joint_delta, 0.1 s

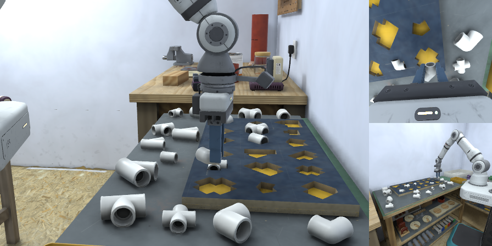R joints 18 41 101 0 39 4, 581 -172 110, 0 0 -100, -38 -92 0, 27. Torso joints 550. Base. Camera 404 -880 349, 16 96 -24, 99 -16 -1

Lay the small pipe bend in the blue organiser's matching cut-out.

R499524449500526691475
